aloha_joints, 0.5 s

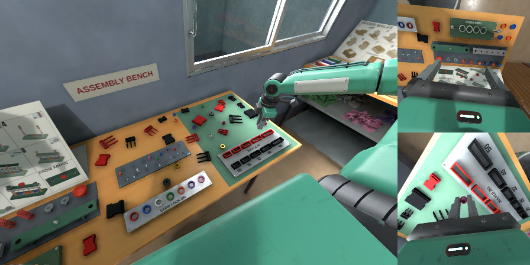R joints -33 107 13 109 97 -65 -37, 469 -511 66, -1 0 -100, -88 48 1, 18. L joints 101 82 -74 127 -71 111 -132, 386 401 286, -1 0 -100, 0 100 0, 110. Torso joints 560. Base. Camera 126 -33 570, 61 -28 -74, -42 -91 0
[1.764, 1.437, -1.285, 2.211, -1.244, 1.934, -2.303, 1.00, -0.580, 1.864, 0.219, 1.905, 1.693, -1.140, -0.644, 0.16, 0.560, 0.000, 0.000, 0.000]

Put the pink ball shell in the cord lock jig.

[1.763, 1.436, -1.286, 2.211, -1.245, 1.932, -2.303, 1.00, -0.302, 1.523, 0.167, 2.058, 1.469, -1.478, -0.591, 0.14, 0.560, 0.000, 0.000, 0.000]
